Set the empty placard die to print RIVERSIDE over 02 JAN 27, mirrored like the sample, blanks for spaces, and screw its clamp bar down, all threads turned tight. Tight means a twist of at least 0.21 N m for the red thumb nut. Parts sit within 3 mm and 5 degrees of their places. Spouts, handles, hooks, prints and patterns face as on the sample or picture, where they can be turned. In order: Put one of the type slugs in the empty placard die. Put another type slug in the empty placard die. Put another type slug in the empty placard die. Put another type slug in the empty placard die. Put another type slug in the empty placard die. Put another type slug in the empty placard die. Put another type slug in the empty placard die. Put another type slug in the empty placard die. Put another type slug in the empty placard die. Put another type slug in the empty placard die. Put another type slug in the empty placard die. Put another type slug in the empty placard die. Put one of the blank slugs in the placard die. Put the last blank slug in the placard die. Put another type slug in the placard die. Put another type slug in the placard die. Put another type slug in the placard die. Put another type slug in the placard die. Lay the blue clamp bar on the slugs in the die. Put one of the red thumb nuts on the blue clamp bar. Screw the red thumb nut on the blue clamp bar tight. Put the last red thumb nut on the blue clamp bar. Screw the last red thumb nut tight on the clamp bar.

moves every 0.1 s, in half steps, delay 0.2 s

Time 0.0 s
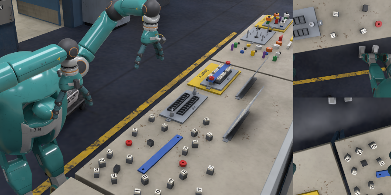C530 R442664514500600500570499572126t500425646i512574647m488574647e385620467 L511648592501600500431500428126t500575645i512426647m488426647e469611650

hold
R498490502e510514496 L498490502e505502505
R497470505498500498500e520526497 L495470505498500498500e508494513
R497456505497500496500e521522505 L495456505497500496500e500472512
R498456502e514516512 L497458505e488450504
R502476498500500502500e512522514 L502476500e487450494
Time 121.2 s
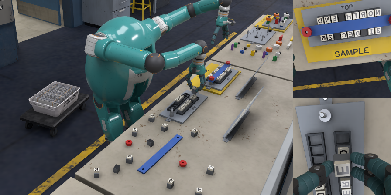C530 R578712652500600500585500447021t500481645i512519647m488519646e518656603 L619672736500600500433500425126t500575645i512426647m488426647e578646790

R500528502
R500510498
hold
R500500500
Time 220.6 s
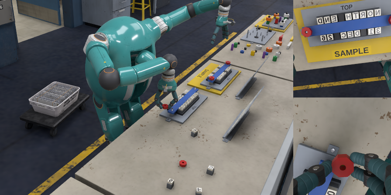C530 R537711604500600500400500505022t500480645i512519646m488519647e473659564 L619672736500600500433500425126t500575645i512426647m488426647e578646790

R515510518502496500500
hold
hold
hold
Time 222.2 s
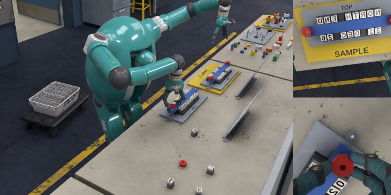C530 R545714609501600501401501487022t500479645i512519646m488518647e482660568 L619672736500600500433500425126t500575645i512426647m488426647e578645790

R500508500
R500510500
R500510500
R500508500
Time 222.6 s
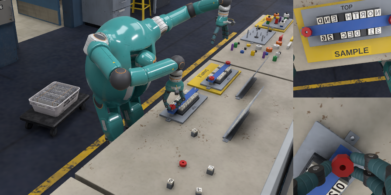C530 R545715609500600500401500487022t500479645i512519646m488518647e482661568 L619672736500600500433500425126t500575645i512426647m488426647e578645791

R500506500
R500506500t500509497m500492497
R500508500
R500500500t500511496i500493498m500491497
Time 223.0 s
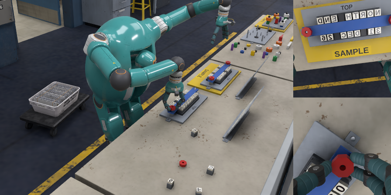C530 R545717609501600500401500487022t500479645i512519646m488519647e482662568 L619672736500600500433500425126t500575645i512426647m488426647e578645791

hold
hold
Rm500490497
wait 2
R500500498500526500500
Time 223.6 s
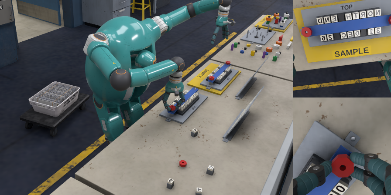C530 R545717609500600500401500487022t500480645i512519646m488518646e482662568 L619672736500600500433500425126t500575645i512426647m488426647e578645790

R500500498500554500500
R500500498500578500500
R500500498500594498500
R500500498500602498500
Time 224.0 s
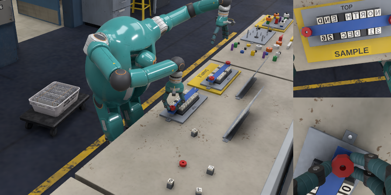C530 R545717609500600500401500514022t500480645i512519646m488518646e482662568 L619672736500600500433500425126t500575645i512426647m488426647e578645790

R500500498500604500500
R502500498500606500500t500512496i500492498
R500500498500606500500e500502500
R500500498500604498500
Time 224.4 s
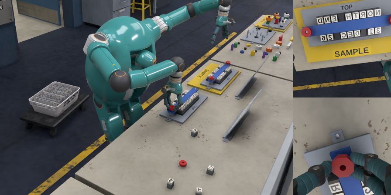C530 R545717609500600500437500578022t500480645i512519646m488519646e482664568 L619672736500600500433500425126t500575645i512426647m488426647e578645790

R500500498500604498500m500489496
R500500498500606500500
R500500498500606500500
R500500498498604500500
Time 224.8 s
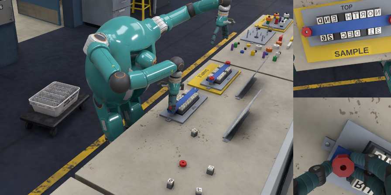C530 R545717609501600500510500599022t500480645i512519646m488519647e481665568 L619672736500600500433500425126t500575645i512426647m488426647e578645790

R500500498498604500500
R500500498500606500500
R500500498500606498500e498504500
R500500498498604498500
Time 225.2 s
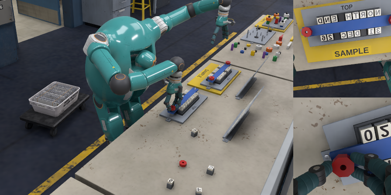C530 R544717609500600499577500564022t500480645i512519646m488519646e482667569 L619672736500600500433500425126t500575645i512426647m488426647e578645790

R500500498498604500500
R500500498500604500500
R500500498500606500500
R500502498500604500500e499488496
